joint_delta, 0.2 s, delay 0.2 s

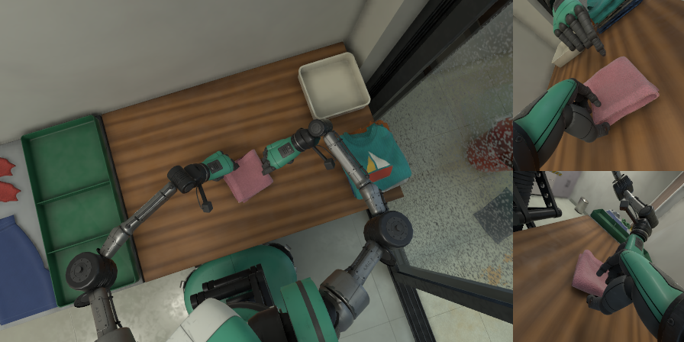R joints 61 65 -56 84 128 -84 -89, 464 -267 71, -6 27 -96, -16 95 28, 25, tips 15 19 124, 15 75 125, 6 44 74, -10 41 66, -22 39 60. L joints 79 18 -83 83 82 -47 -17, 506 -125 32, 1 -9 -100, -22 97 -9, 20, tips 15 -22 124, 15 -72 125, 7 -43 74, -10 -40 66, -21 -39 59. Torso joints 203. Base. Camera 301 -155 1164, 16 -5 -99, -32 -95 0

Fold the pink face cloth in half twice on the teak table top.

R500500500500500500500499t500499500i500500500m500500500r500500500l500500500 L495494504492504506493493t500496500i500506500m500500499r500500500l501500500 B500500500
